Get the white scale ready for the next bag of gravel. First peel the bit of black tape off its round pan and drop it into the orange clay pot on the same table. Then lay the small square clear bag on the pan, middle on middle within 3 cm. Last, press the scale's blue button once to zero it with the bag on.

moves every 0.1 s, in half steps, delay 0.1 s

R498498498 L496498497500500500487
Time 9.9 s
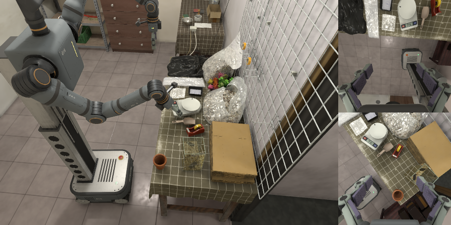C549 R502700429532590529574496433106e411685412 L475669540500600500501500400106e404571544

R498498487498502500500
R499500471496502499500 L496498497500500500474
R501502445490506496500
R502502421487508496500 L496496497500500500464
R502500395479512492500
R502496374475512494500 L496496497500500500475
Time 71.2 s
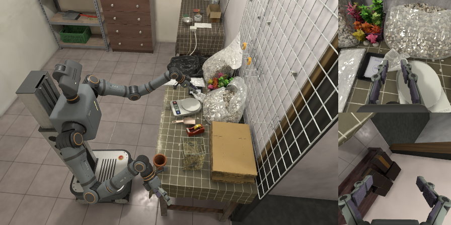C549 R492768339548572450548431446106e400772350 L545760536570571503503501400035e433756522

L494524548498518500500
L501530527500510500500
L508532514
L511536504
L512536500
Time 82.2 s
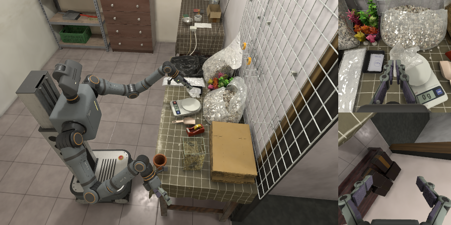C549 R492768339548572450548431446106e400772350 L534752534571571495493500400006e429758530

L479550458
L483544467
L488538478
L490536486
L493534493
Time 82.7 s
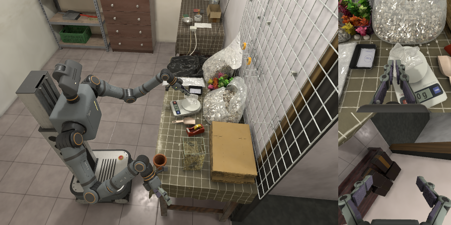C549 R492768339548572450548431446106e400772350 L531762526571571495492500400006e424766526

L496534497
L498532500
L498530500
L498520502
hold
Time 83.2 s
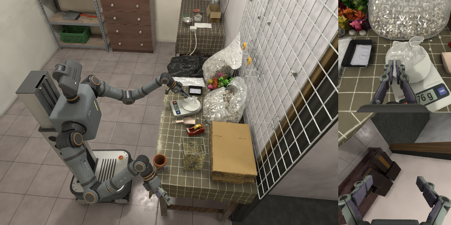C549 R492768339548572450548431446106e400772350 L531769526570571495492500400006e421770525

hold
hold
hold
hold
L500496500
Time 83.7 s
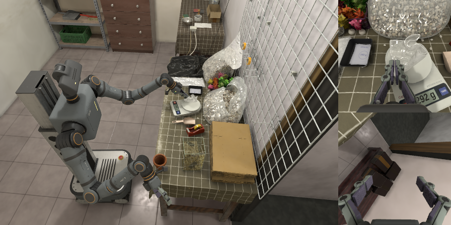C549 R492768339548572450548431446106e400772350 L530769526571571495492500400002e420770525

L498492500500500500524
L500490500
hold
hold
hold
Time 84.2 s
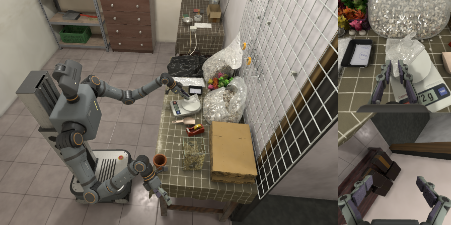C549 R492768339548572450548431446106e400772350 L531768526571571495492500400023e421770525

hold
hold
hold
L494486501
L492474501
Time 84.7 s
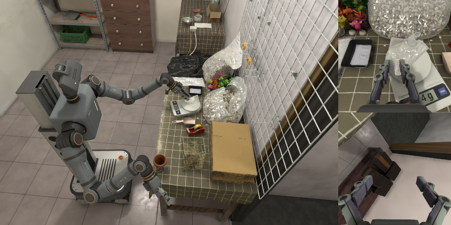C549 R492768339548572450548431446106e400772350 L531768526571571495492500400026e421770525

L490454496500498500500
L494446489500494502503
L505454470500488502500
L516472456500482502504
L521488451500482502500
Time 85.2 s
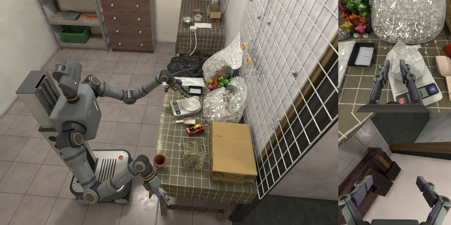C549 R492767339548572450548431446106e400772350 L530760523570571497496500400030e424767523

L517496460500484502500
L510496477
L502498490
hold
hold
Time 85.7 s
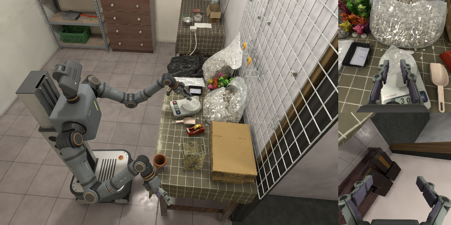C549 R492768339548572450548431446106e400772350 L533759517569572503505500400030e428766513

L509510497500500500503
L519522495500500500506
L530534493
L534538492
L528538493
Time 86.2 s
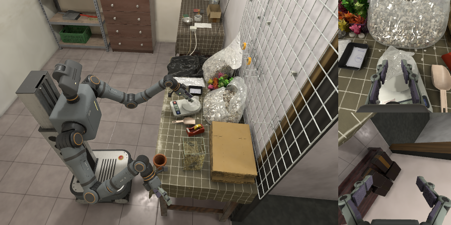C549 R492768339548572450548431446106e400772350 L537763516569572503505500400036e428766512

L519534495
L511530498
L506526501
L502520500
hold
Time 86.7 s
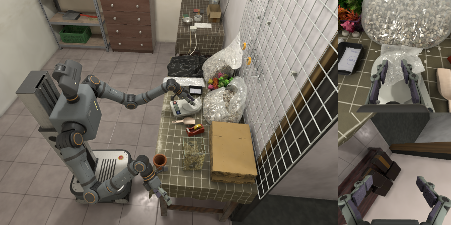C549 R492768339548572450548431446106e400772350 L541770515569572503505500400036e429766510

hold
hold
hold
L500498502500500500500
hold
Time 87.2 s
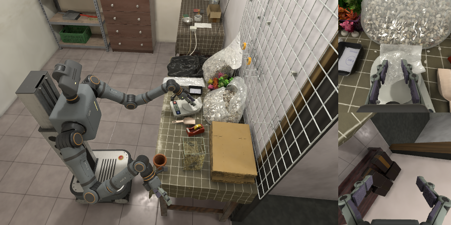C549 R492768338548572450548431446106e400772350 L541771515570572503505500400036e428766510

hold
L498500502
L498498502500500500500
hold
hold
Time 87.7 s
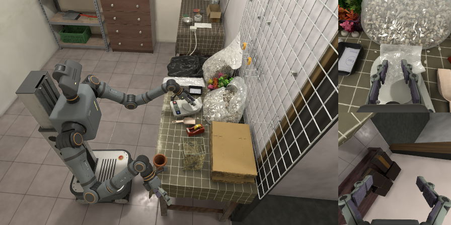C549 R492768339548572450548431446106e400772350 L541770515570571503505500400036e428766510

hold
hold
L498498500500500500514
hold
hold
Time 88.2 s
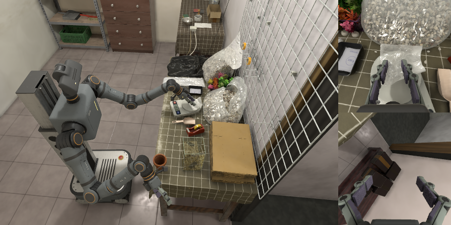C549 R492768339548572450548431446106e400772350 L541770515570572503505500400036e428766510

hold
hold
L500498502
L500498502500500500514
hold
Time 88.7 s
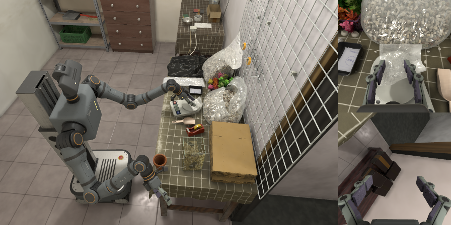C549 R492768339548572450548431446106e400772350 L541770515570572503505500400051e428766510

L498498502
hold
hold
hold
L494502501
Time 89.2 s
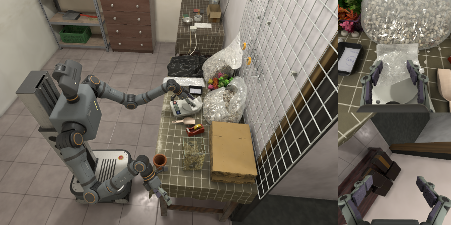C549 R492768339548572450548431446106e400772350 L541770515570572503505500400064e428766510

L489504502
L481504503
L477502504
L471502505
L471500505
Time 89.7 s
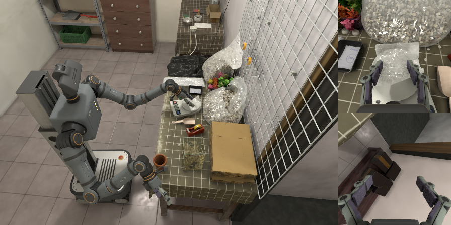C549 R492768339548572450548431446106e400772350 L538771515570571503505500400064e427768511

L473500505
L477500504
L481502503
L487500502
hold
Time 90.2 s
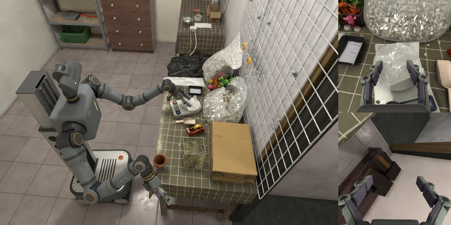C549 R492768339548572450548431446106e400772350 L533771516570571503505500400064e423771512

L496500501
hold
hold
hold
hold
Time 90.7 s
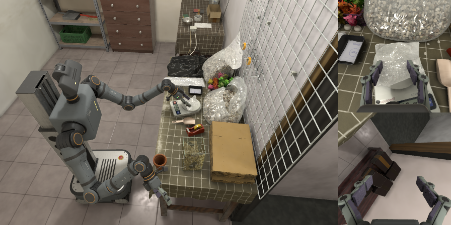C549 R492768339548572450548431446106e400772350 L533771516570571503505499400064e423772512

hold
L500492502
L500484502
L500472502
L498464500
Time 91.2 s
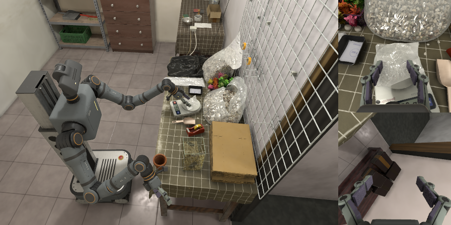C549 R492768339548572450548431446106e400772350 L533770516570572503505500400064e423771512

L498452500
L498448500
L498450502
L498458502
L498474502
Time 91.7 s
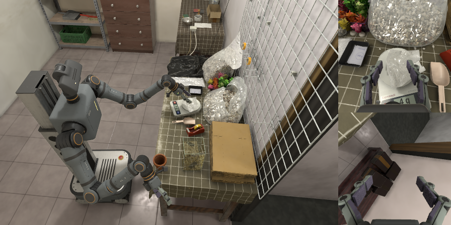C549 R492768339548572450548431446106e400772350 L533761516570572503505500400064e427768512

hold
hold
hold
hold
hold
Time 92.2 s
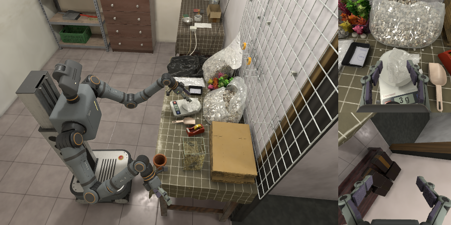C549 R492768339548572450548431446106e400772350 L533759516570572503505500400064e428766512

hold
hold
hold
hold
hold
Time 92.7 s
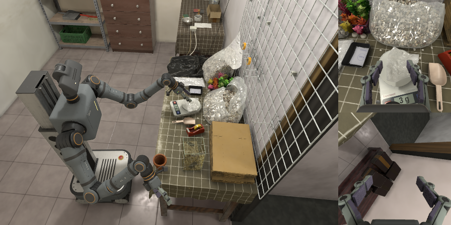C549 R492768339548572450548431446106e400772350 L533759516570572503505500400064e428766512

hold
hold
hold
hold
hold
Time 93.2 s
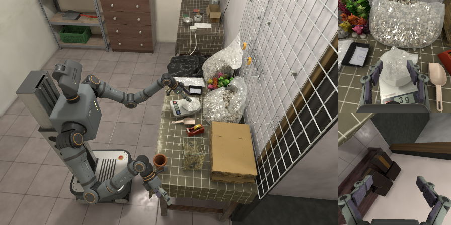C549 R492768339548572450548431446106e400772350 L533759516570572503505500400064e428766512

hold
hold
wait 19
L513502498500494500464
L528510493500488500500
L543526487502482502500
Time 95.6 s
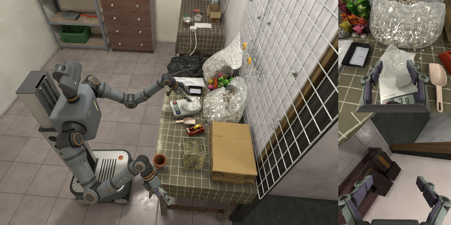C549 R492767339548572450548431446106e400772350 L534759516570572504506500400063e428766512

L549542484502482500500
L541550487
L526548492
L510538500
L502530500
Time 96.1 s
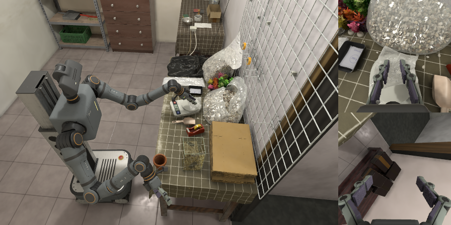C549 R492768339548572450548431446106e400772350 L542768513568572511515500401028e431764506

L500520502
L498514500
hold
hold
hold
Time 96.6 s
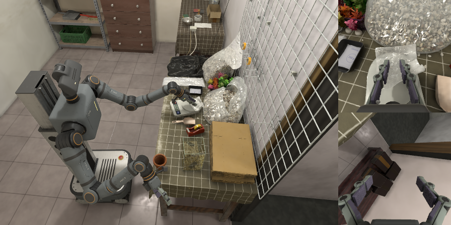C549 R492767338548572450548431446106e400772350 L542770513569571511515500401028e430765506

hold
L500508502
hold
hold
hold
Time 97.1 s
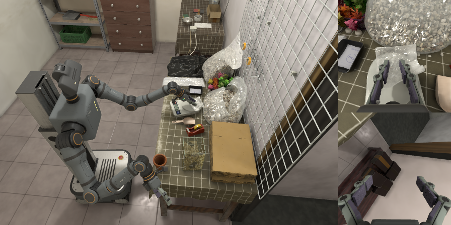C549 R492767338548572450548431446106e400772350 L542771513569571511515500401028e430765506

hold
hold
hold
hold
hold
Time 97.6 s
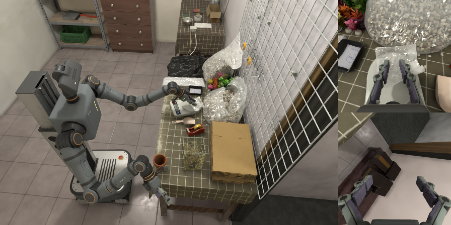C549 R492767338548572450548431446106e400772350 L542771513569571511515500401028e430765506

hold
hold
hold
hold
hold
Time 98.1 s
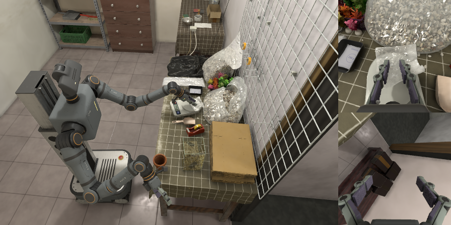C549 R492767338548572450548431446106e400772350 L542771513569571511515500401028e430765506

hold
hold
hold
hold
hold
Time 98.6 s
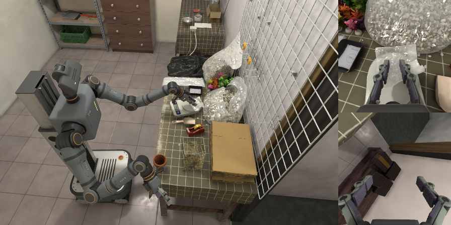C549 R492767338548572450548431446106e400772350 L542771513569571511515500401028e430765506

hold
hold
L500500502500500500500
hold
hold
